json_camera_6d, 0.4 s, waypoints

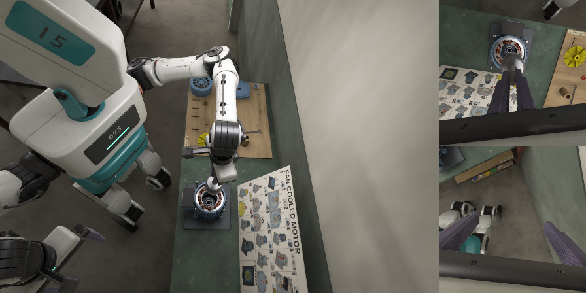R -346 288 562, -10 46 88, -51 74 -44, 128. L -12 96 725, -10 46 88, -29 -86 42, 11. Base. Camera 1019, 9 -46 -88
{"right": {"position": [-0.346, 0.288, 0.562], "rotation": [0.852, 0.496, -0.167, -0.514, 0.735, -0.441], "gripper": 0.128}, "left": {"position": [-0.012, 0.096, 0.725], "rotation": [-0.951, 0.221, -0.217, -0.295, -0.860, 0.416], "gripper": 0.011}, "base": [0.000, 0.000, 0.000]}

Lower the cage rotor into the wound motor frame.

{"right": {"position": [-0.347, 0.287, 0.563], "rotation": [0.852, 0.495, -0.169, -0.515, 0.736, -0.441], "gripper": 0.128}, "left": {"position": [-0.021, 0.113, 0.726], "rotation": [-0.961, 0.187, -0.202, -0.258, -0.867, 0.425], "gripper": 0.000}, "base": [0.000, 0.000, 0.000]}
